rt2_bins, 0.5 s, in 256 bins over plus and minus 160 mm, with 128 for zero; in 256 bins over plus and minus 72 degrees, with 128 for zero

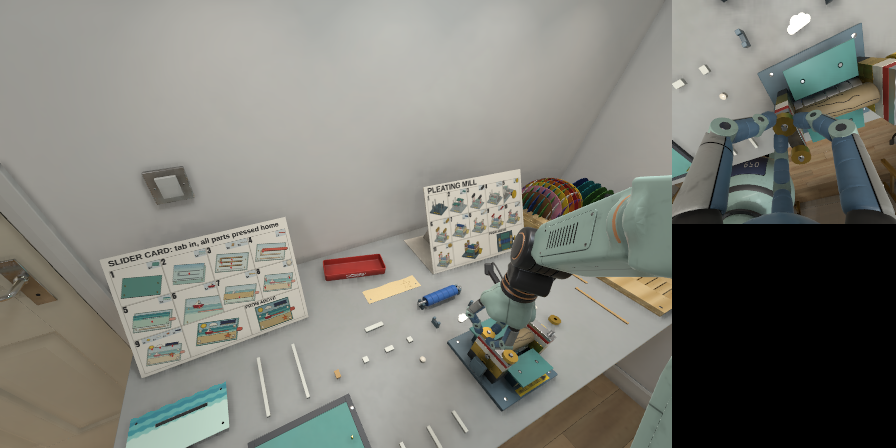R 338 -174 124, 1 0 -100, -59 -80 0, 20, tips 0 -18 145, 15 11 145, -16 5 145. Base. Camera 61 202 668, 80 -8 -60, -10 -100 0

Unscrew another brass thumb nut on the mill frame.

0 128 128 128 129 129 150 245 128 123 131 131 134 132 120 131 133 128 128 128
